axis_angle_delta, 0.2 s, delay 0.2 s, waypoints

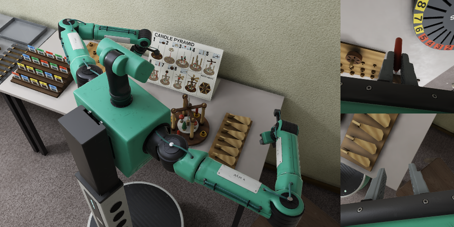R 526 -380 215, 21 35 -91, 85 -52 0, 40. L 446 451 186, -19 33 -93, -86 -50 0, 12. Base. Camera -390 -718 1473, 44 46 -77, 72 -70 -1

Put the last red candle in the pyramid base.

right position: 0.0 0.0 0.0; rotation: -0.63 0.75 -0.21 0.7
left position: 0.7 -5.3 1.0; rotation: -0.94 -0.30 0.18 0.6; gripper: 0.0
base: 0.0 0.0 0.0
